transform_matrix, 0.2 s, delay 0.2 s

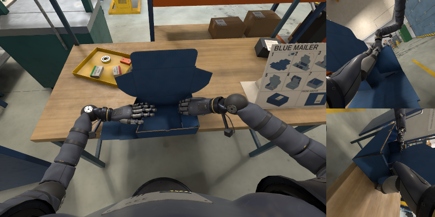R 465 -175 853, 53 -1 -85, 2 100 0, 53, tips 21 36 125, 21 106 124, 4 101 125, -13 104 122, -28 104 102. L 425 68 836, -10 -66 -74, -4 75 -66, 29, tips 54 -104 74, 26 -143 97, 4 -153 102, -18 -145 97, -40 -123 85. Base. Head -5 57. Camera 119 -6 1428, 54 -5 -84, -9 -100 0
right matrix: -0.850 0.017 0.527 0.465 0.014 1.000 -0.009 -0.175 -0.527 0.000 -0.850 0.853; gripper: 0.053; thumb: 0.021 0.036 0.125; index: 0.021 0.106 0.124; middle: 0.004 0.101 0.125; ring: -0.013 0.104 0.122; little: -0.028 0.104 0.102
left matrix: -0.994 -0.043 -0.104 0.425 0.037 0.747 -0.664 0.068 0.107 -0.663 -0.741 0.836; gripper: 0.029; thumb: 0.054 -0.104 0.074; index: 0.026 -0.143 0.097; middle: 0.004 -0.153 0.102; ring: -0.018 -0.145 0.097; little: -0.040 -0.123 0.085
base: 0.000 0.000 0.000
head: -0.087 0.997

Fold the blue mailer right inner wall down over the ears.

right matrix: -0.850 0.016 0.526 0.466 0.013 1.000 -0.011 -0.176 -0.526 -0.003 -0.850 0.852; gripper: 0.035; thumb: 0.020 0.039 0.123; index: 0.021 0.098 0.126; middle: 0.003 0.077 0.124; ring: -0.013 0.086 0.124; little: -0.028 0.105 0.102
left matrix: -0.992 -0.050 -0.116 0.426 0.040 0.746 -0.665 0.067 0.120 -0.664 -0.738 0.834; gripper: 0.030; thumb: 0.056 -0.104 0.074; middle: 0.004 -0.153 0.101; little: -0.040 -0.123 0.084
